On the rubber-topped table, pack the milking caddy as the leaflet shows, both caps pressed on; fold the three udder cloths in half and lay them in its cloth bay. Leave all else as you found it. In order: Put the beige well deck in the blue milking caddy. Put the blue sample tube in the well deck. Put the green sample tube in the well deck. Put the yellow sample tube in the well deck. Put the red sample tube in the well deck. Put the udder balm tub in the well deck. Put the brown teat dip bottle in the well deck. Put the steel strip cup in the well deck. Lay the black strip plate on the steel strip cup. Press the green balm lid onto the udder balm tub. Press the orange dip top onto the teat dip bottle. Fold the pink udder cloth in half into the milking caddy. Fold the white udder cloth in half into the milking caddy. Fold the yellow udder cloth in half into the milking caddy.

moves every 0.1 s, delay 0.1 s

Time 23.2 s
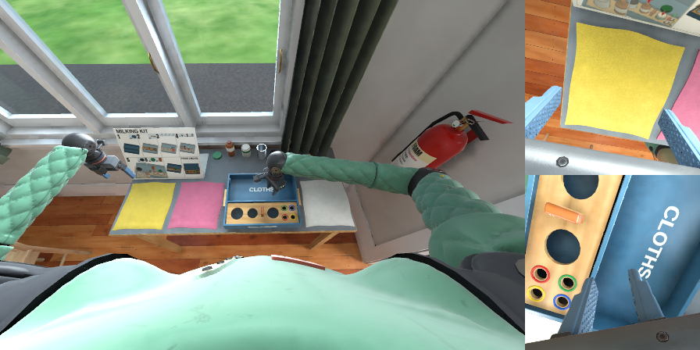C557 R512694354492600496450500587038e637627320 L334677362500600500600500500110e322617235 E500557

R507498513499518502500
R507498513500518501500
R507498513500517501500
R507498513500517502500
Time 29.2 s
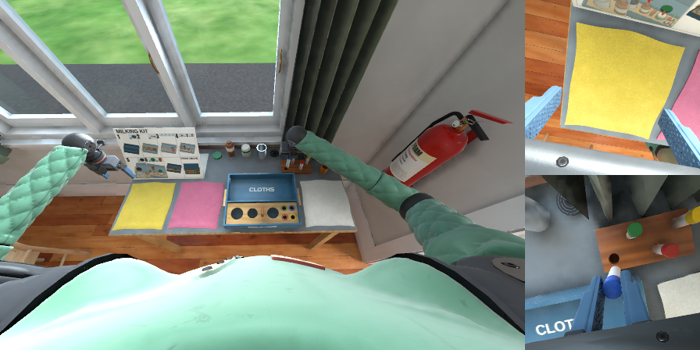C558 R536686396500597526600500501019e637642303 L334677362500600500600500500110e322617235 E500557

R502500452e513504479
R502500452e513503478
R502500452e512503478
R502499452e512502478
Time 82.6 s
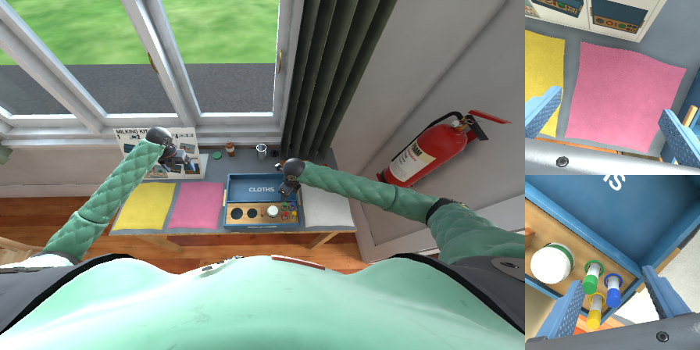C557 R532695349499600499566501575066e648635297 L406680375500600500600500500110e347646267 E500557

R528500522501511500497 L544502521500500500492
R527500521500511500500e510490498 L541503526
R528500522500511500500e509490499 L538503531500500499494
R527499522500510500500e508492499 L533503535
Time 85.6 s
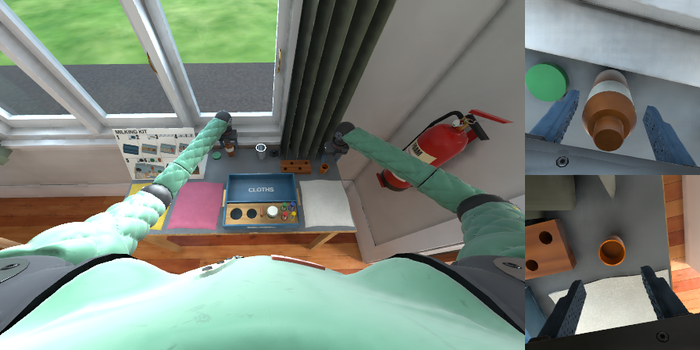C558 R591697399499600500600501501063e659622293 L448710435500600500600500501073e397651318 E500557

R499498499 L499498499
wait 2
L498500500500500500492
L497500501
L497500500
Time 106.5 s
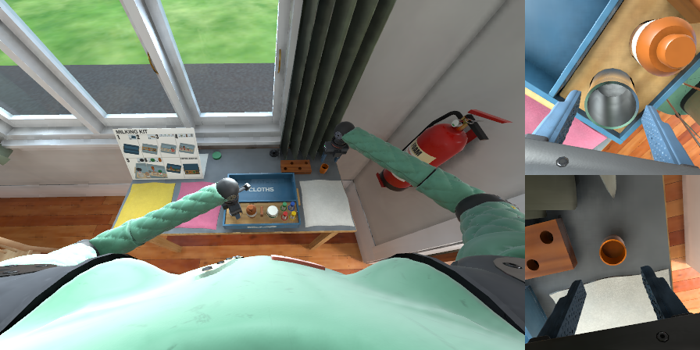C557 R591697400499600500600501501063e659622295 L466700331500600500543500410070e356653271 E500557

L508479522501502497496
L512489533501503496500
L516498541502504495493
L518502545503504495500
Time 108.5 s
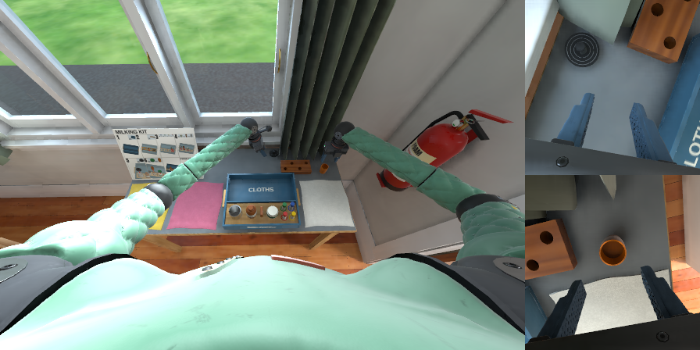C558 R591697399499600500600501501063e659622294 L505701424538592505514500401042e401650322 E500557

L517506537501504496496
L515512527501502497500
L513517517501501498500
L511519507
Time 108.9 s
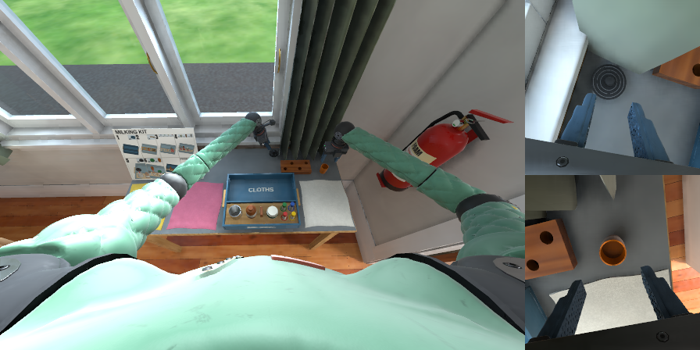C558 R590697399499600500600501501063e659622293 L511706435542591504510500401038e413647329 E500557

L508518503501500499500
L507517500
L506517500
L507517500
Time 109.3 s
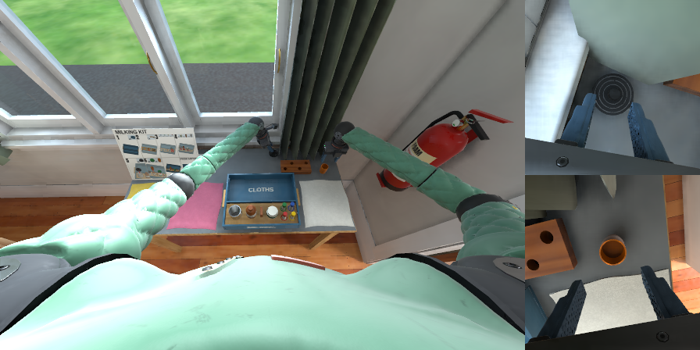C558 R590697399499600500600501501063e659622293 L515716436542590504510500401038e419648329 E500557

L507516500
L505513499
L504510499
L502505499
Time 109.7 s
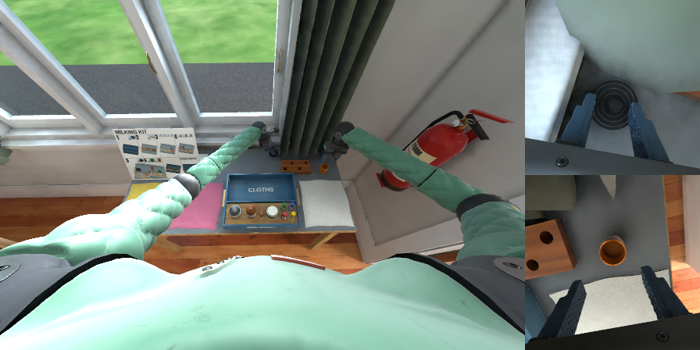C558 R590697399499600500600501501063e659622293 L517722436542591504510500401038e424649329 E500557

L500500499
hold
hold
L500499498500501500494
L501500497
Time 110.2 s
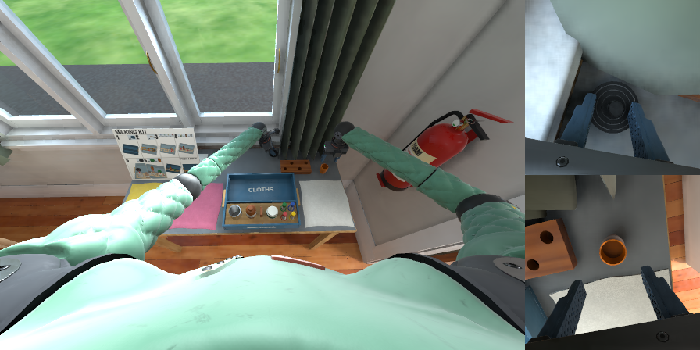C558 R590697399499600500600501501063e659622293 L517722436542591504510500400038e424649329 E500557

L501499498
hold
L499498499500500500494
hold
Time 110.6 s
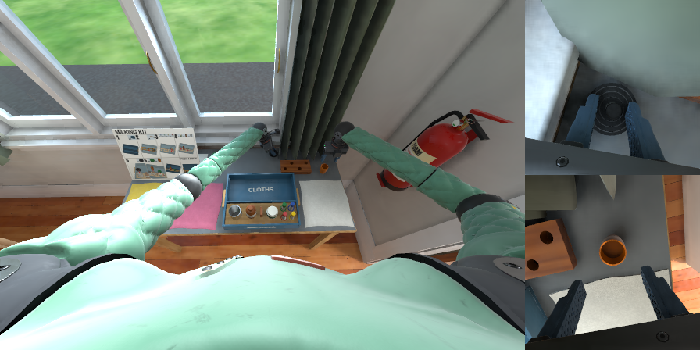C558 R590697399499600500600501501063e659622293 L518722436542591504509500400026e425649329 E500557

L499498499500500500494
hold
L500498499500500500494
hold
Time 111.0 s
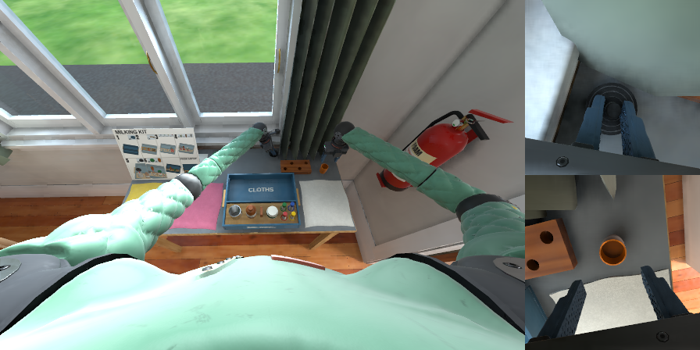C558 R590697399499600500600501501063e659622293 L518722436542591504509500400015e425649329 E500557

L499499499500500500494
hold
hold
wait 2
L496491498
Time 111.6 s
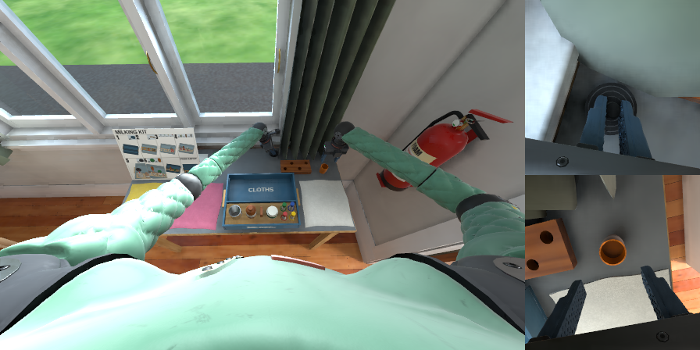C558 R590697399499600500600501501063e659622294 L518722436542591504509500400015e425649329 E500557

L493482498
L491476497
L490474496
L488472493
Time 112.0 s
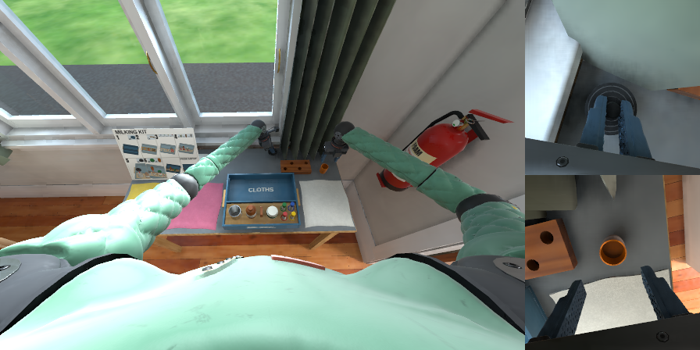C558 R590697399499600500600501501063e659622293 L515715435542591504509500400015e419649329 E500557

L487472489
L484475480
L482479470
L480486462
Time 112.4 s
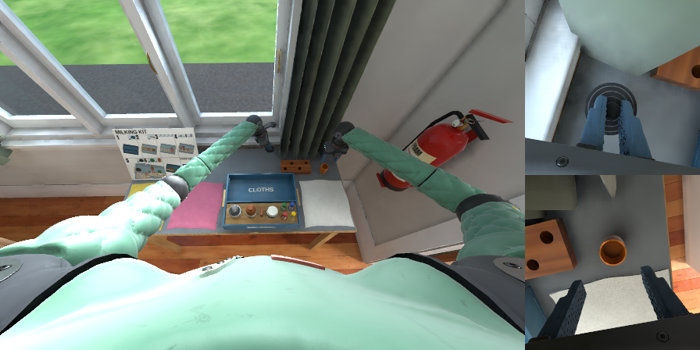C558 R590697399499600500600501501063e659622293 L509704429542591504510500400015e407650324 E500557

L479491456
L480495453
L480495453
L480495452
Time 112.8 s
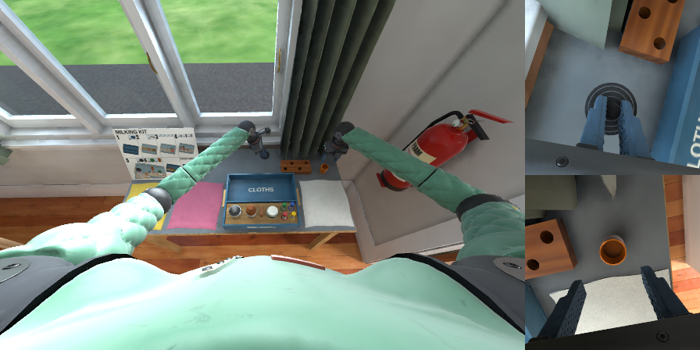C558 R591697399499600500600501501063e659622294 L500701408542591504510501400015e392654311 E500557

L480495452
L480495453
L480495454
L479495453
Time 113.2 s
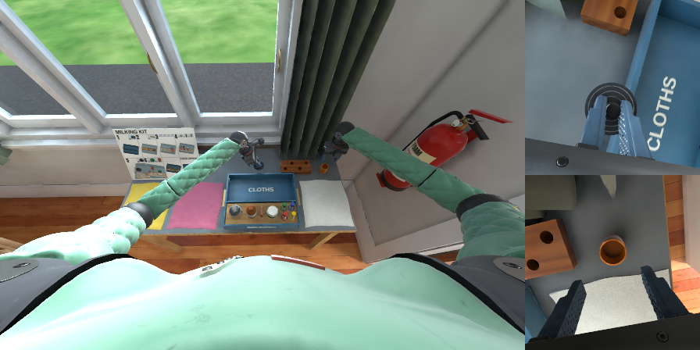C558 R591697400499600500600501501063e659622294 L493699391542591504510500400015e377656298 E500557

L480495453
L480495454
L480495454
L480494454
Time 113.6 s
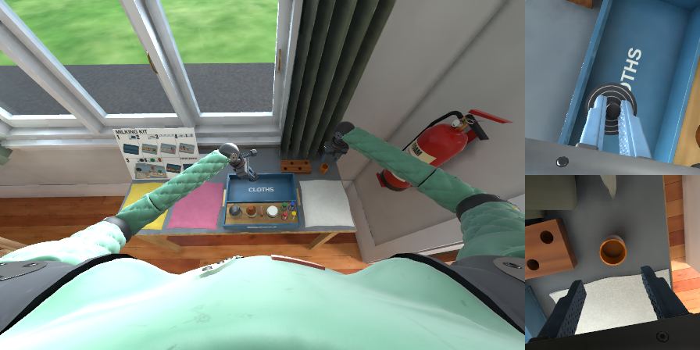C558 R591697400499600500600501501063e659622294 L484697371542591504510500400015e364654284 E500557

L480494454
L480495453
L480496453
L480496454
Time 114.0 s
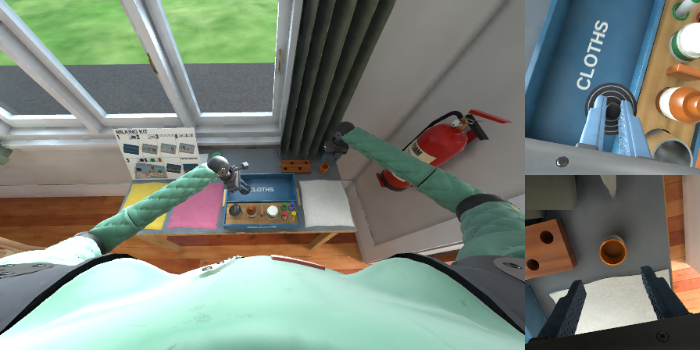C558 R591697400499600500600501501063e659622294 L476695352542591504510500400015e351649270 E500557

L481496457
L484501465
L488506473
L493507481
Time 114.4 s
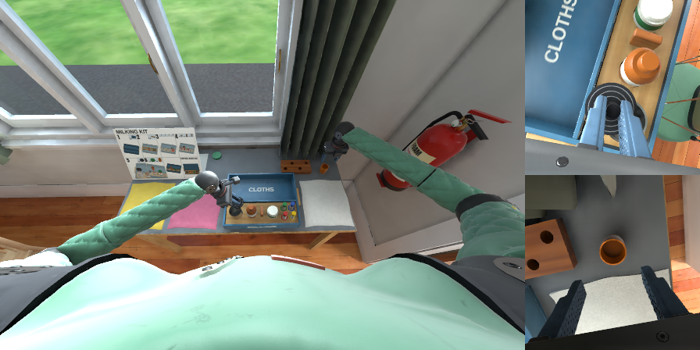C557 R591697400499600500600501501063e659622295 L469695335542591504509500400015e342644260 E500557

L495506488
L498503494
hold
hold
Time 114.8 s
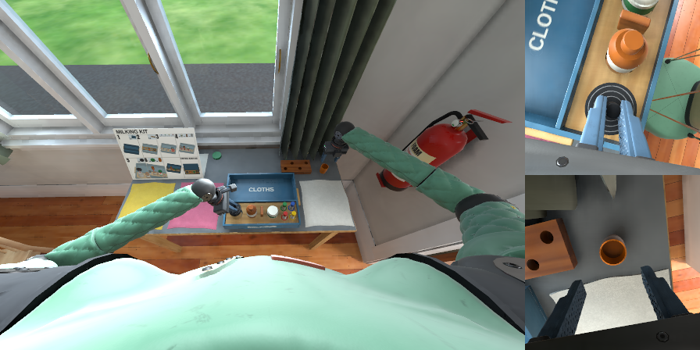C557 R591697400499600500600501501063e659622295 L467697331542591504509500400015e341643257 E500557

hold
L499500499
L499501498
L499503498
L499503499
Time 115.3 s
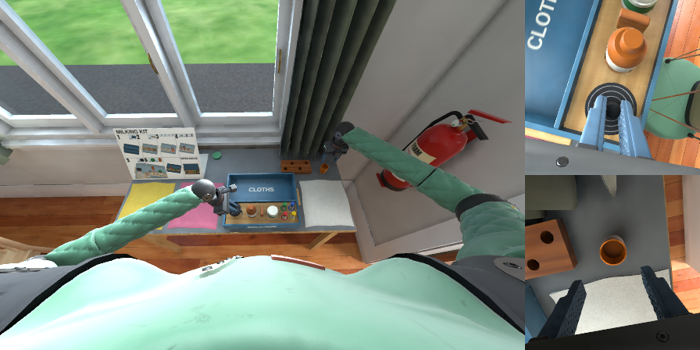C557 R591697400499600500600501501063e659622295 L467698331542591504509500400015e341643257 E500557

L500503499
L500503499
L499503499
L499502500
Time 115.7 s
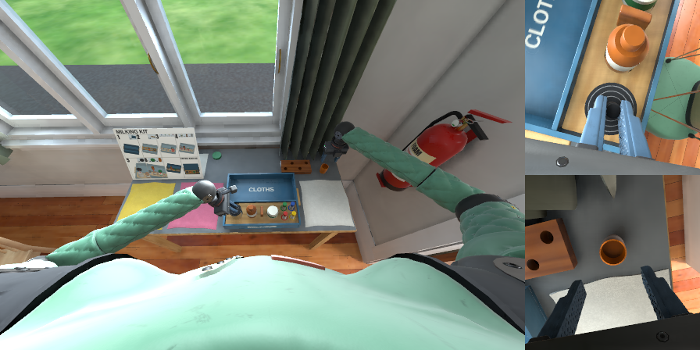C557 R591697400499600500600501501063e659622295 L467700331542591504509500400015e341643256 E500557

L500502499
L500503499
L499503499
L499499499
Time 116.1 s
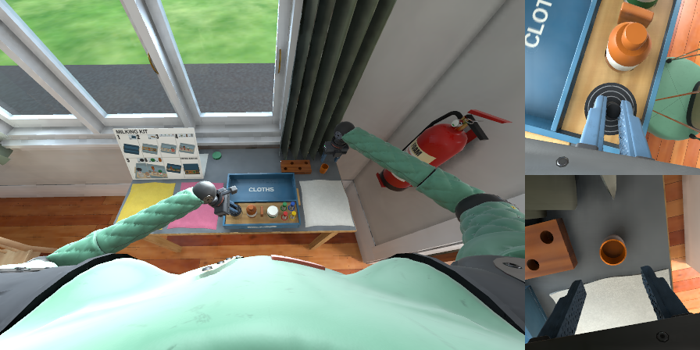C557 R591697400499600500600501501063e659622295 L467701331542590504509500400015e341643256 E500557

hold
hold
hold
hold
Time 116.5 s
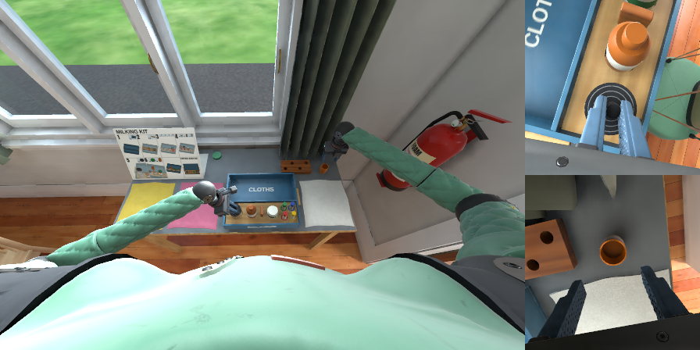C557 R591697400499600500600501501063e659622295 L467701331542591504509500400015e341643256 E500557

hold
L500499499500500500515
hold
hold
hold
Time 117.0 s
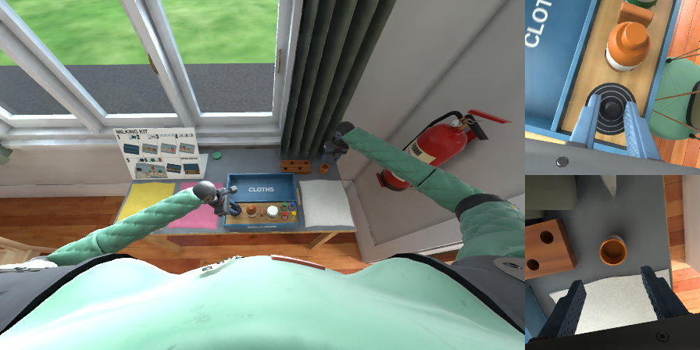C557 R591697400499600500600501501063e659622295 L467701331542591504509500400030e341643256 E500557

hold
hold
L498491499
L496483500
L493478507500500502503
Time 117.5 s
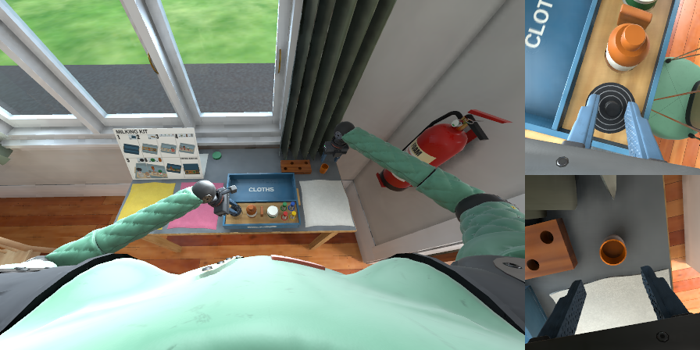C557 R591697400499600500600501501063e659622295 L467698331542591504509500400030e340642257 E500557

L491478516500500503507
L490488529500501506500
L490501540499501508505
L491505546499501509500
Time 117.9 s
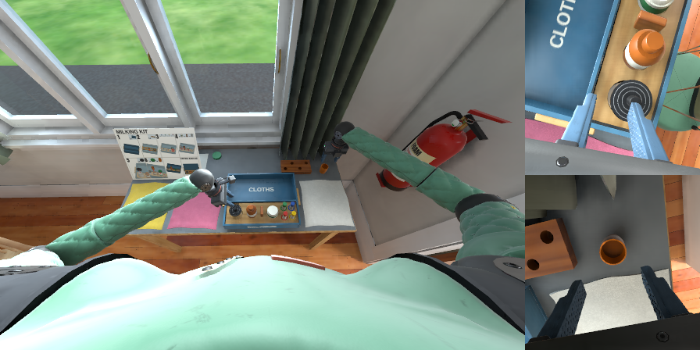C557 R591697400499600500600500501063e659622295 L463693343534594503508500400042e342641267 E500557

L491506546499501509505
L490506545500501509500
L490505545500501509505
L490505546500501509500
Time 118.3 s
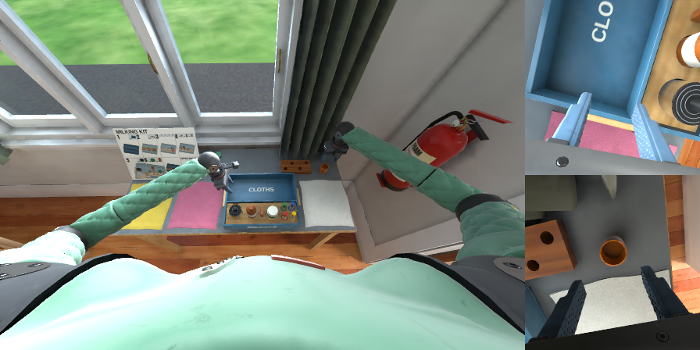C558 R591697400499600500600501501063e659622294 L458696366520598501507500400052e349643281 E500557

L490506546500501509505
L490506546500501509500
L489505546500501510505
L490505546500501510500
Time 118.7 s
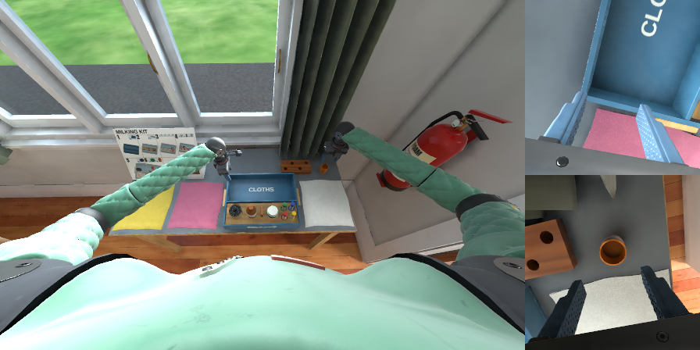C558 R591697400499600500600501501063e659622294 L454700386506600500505500400062e358643296 E500557

L490505546500501509505
L490505545500501509500
L490505545500501509505
L490504546501501509500
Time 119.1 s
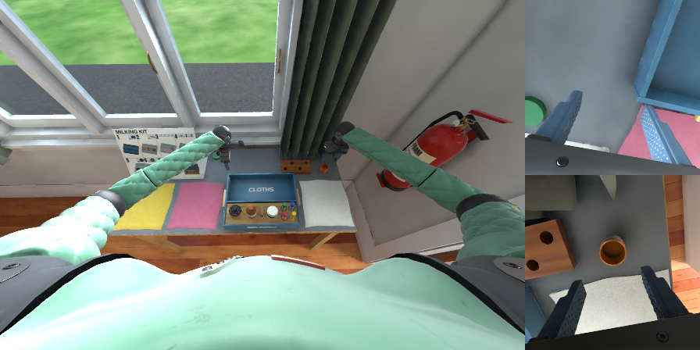C558 R591697399499600500600501501063e659622294 L451702403495600499504499400072e367640311 E500557

L488505546501501509504
L486506544501501509500
L484509540500501508500
L479513532500501506500
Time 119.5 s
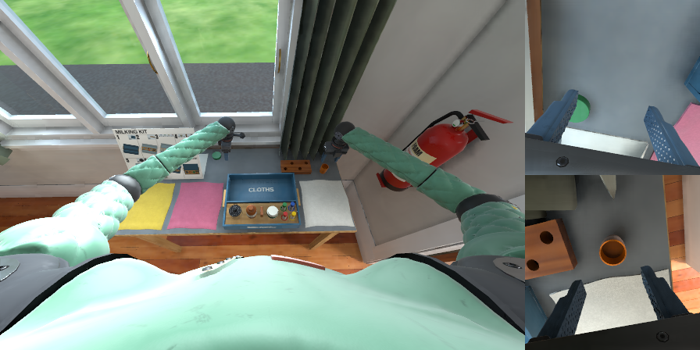C558 R591697399499600500600501501063e659622293 L445706423482598499502499400076e377636323 E500557

L475516524501501504500
L472518515501501503500
L472518508501500501503
L472519504
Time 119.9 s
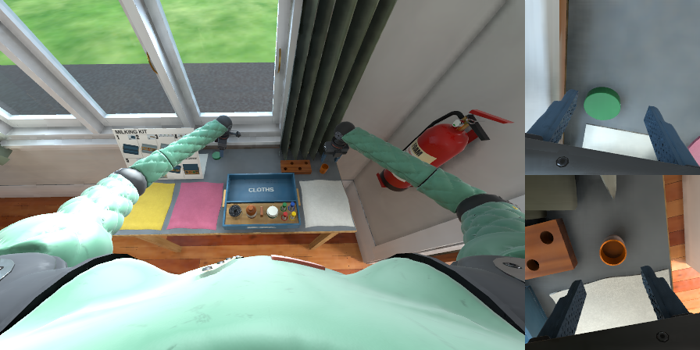C558 R591697399499600500600501501063e659622293 L432715431478597499501500400078e379635325 E500557

L474519502501500500500
L480518501
L487516500
L493513500
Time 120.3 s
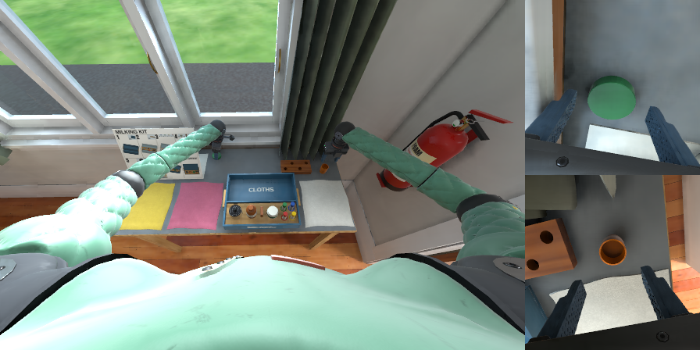C558 R591697399499600500600501501063e660622293 L425723432477597499501500400079e378636324 E500557

L496509499
L498504499
hold
hold
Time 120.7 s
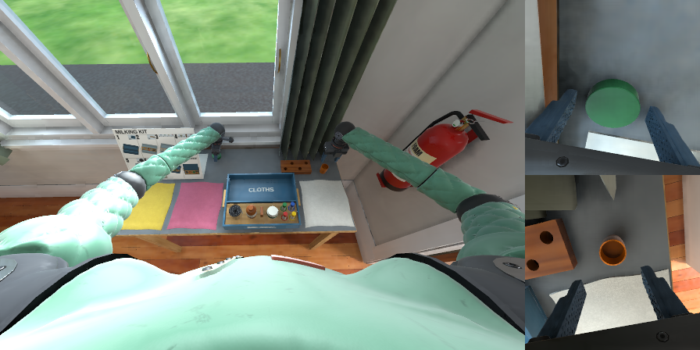C558 R591697399499600500600501501063e660622293 L425725432477597500501500400079e379637323 E500557

hold
L499500499500500500489
L499501499500501500460
L500500499500501500460
L500499499500500500460
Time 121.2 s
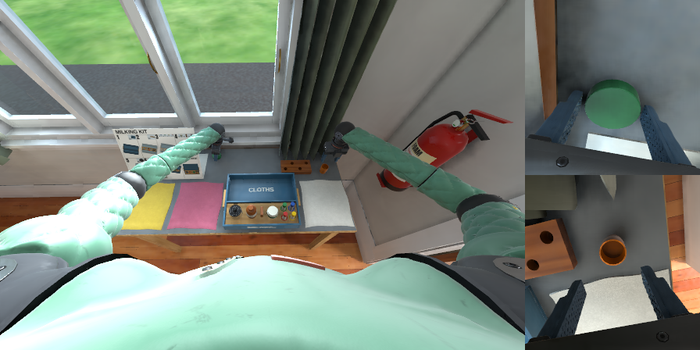C558 R591697399499600500600501501063e660622293 L424726432477597500500500400057e379637323 E500557

L499498499500500500490
L499498499500500499490
L499498499500500499490
L499499499
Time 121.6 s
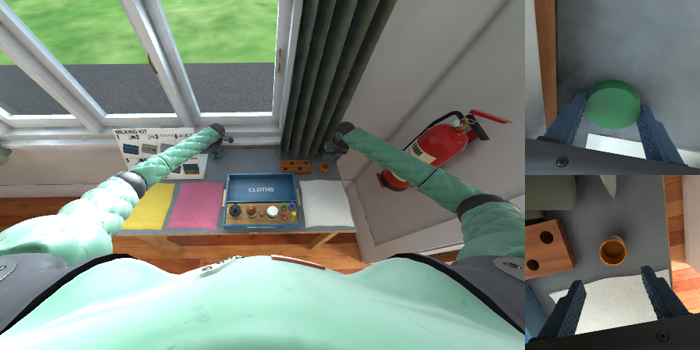C558 R591697399499600500600501501063e660622293 L424726432478598500500500400057e379637323 E500557

hold
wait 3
L502491499
L506482499
L515474497
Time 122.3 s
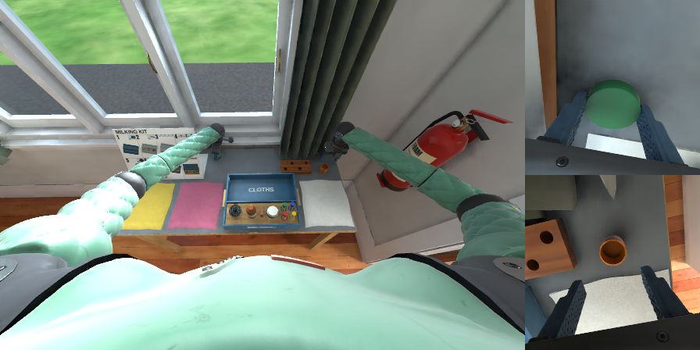C558 R591697399499600500600501501063e660622293 L426722432478598500500500400057e378636323 E500557

L523472494
L531471492
L535471490
L538474483
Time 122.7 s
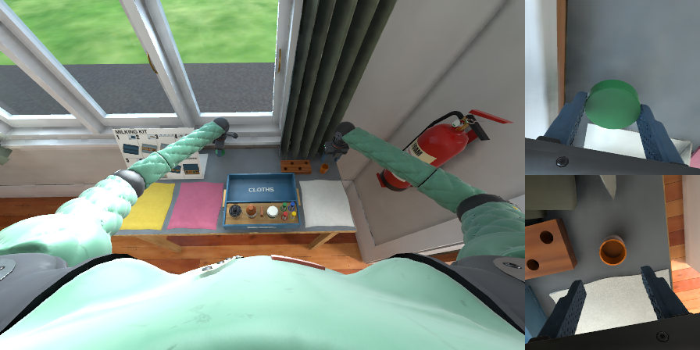C558 R591697399499600500600501501063e660622293 L437712429478598500500500400057e380635325 E500557

L538479476
L535486470
L533489465500500500500
L531493463
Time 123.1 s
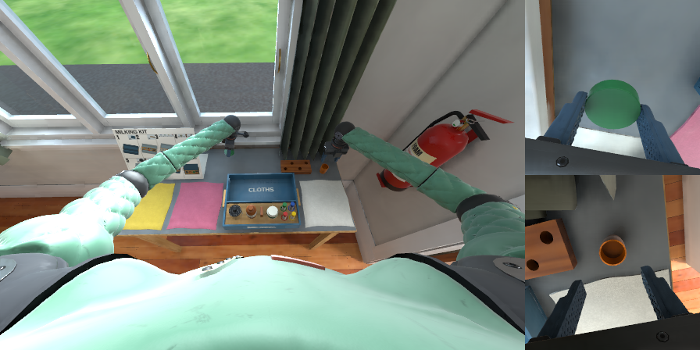C558 R591697399499600500600501501063e659622293 L452704419478597500500500400057e381639323 E500557

L531495461
L531496460
L531495461
L530496461
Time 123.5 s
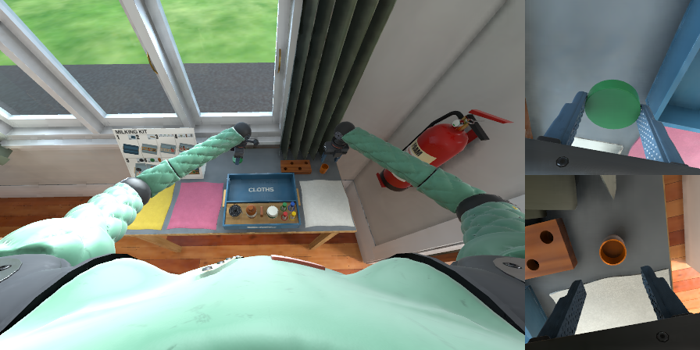C558 R591697399499600500600501501063e659622294 L466702402478597500500501400057e383644319 E500557

L530496461
L531496460
L530495460
L529495462
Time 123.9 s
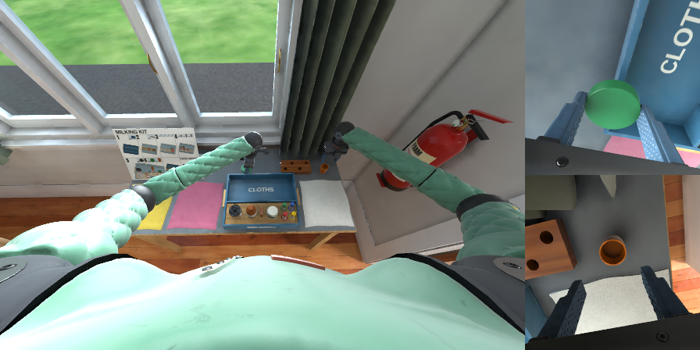C558 R591697399499600500600501501063e659622294 L480700386478597500500501400057e387649315 E500557

L531496461e518511497
L531495461e515503506
L530495461e509490518
L529495462e507481527
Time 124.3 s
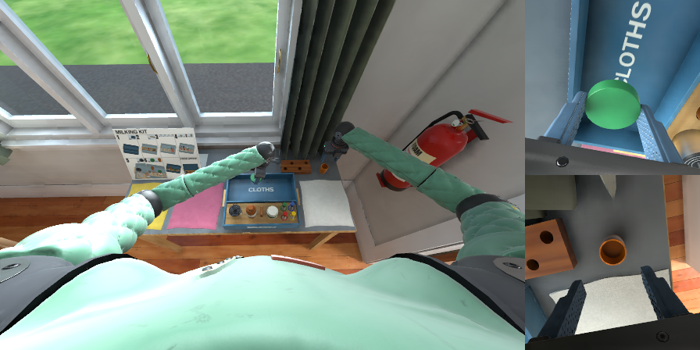C558 R591697400499600500600501501063e659622294 L493699369477597501500501400057e391650317 E500557

L529495460e509477531
L526497457e510475533
L522498457e511481526
L517499455e511486519
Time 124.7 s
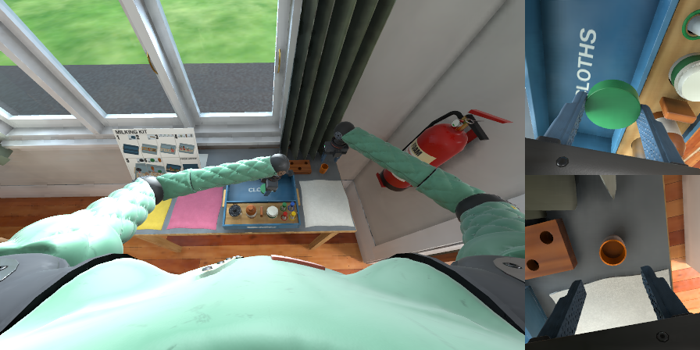C558 R591697400499600500600501501063e659622294 L505698352477597501500501400057e394641328 E500557

L513500453e511496509
L508504461e509506498
L506508468e508511493
L503509483e506507495
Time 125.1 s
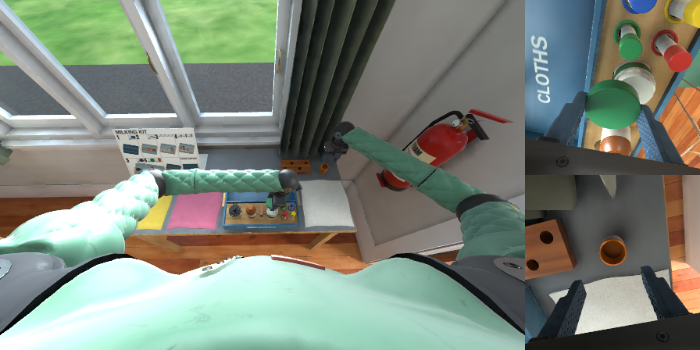C558 R590697400499600500600501501063e659622294 L510699334478597500500500400057e397643329 E500557

L500510494
L499506499
hold
hold
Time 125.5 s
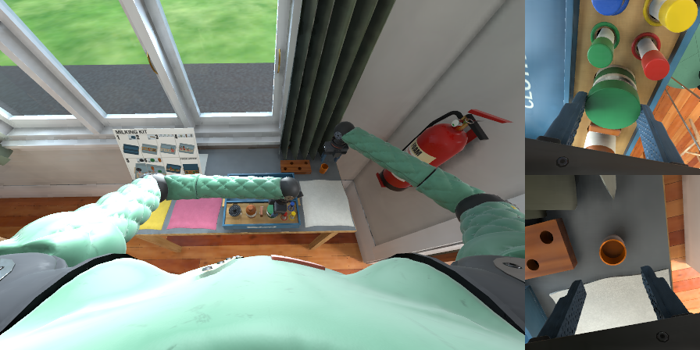C558 R590697400499600500600501501063e659622294 L511703331478598500500500400057e398644328 E500557

hold
L498500499
L498501499
L498502498
L498503498
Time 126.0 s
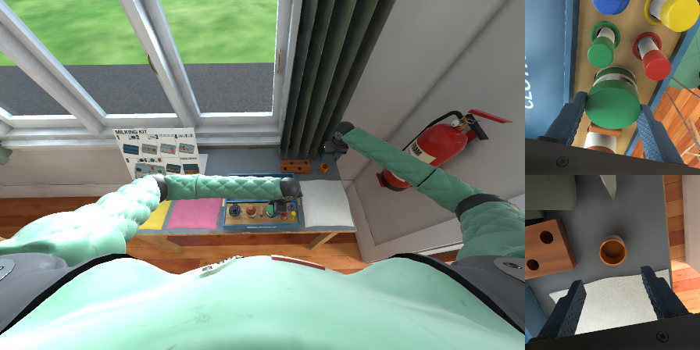C558 R590697400499600500600501501063e659622294 L511704331478597500500500400057e397644327 E500557

L499503499
L499503499
L499503499
L499503499
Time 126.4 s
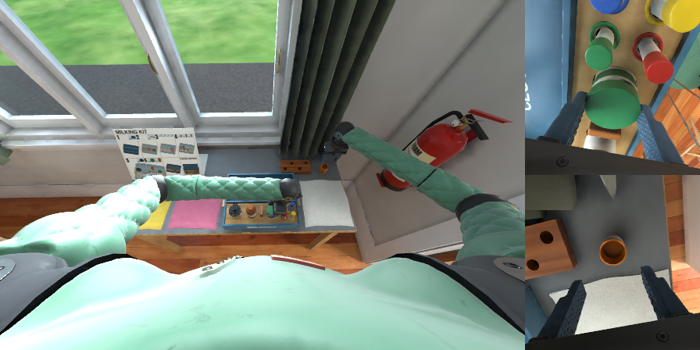C558 R590697400499600500600501501063e659622294 L510706331478597500500500400057e397644327 E500557

L500502499
L500502499
L499499499
hold
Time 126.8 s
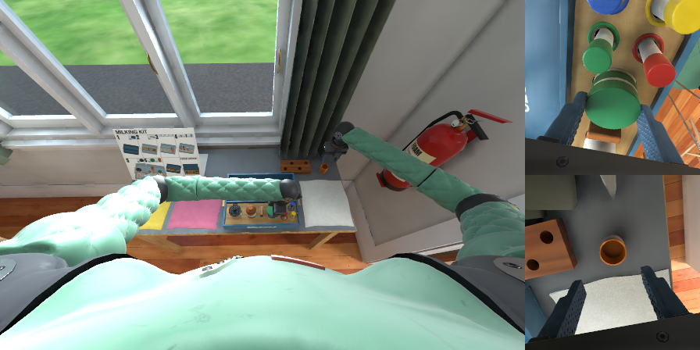C558 R591697400499600500600501501063e659622294 L511706331477597500500500400057e397645327 E500557

hold
hold
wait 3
L500501499
L501504499
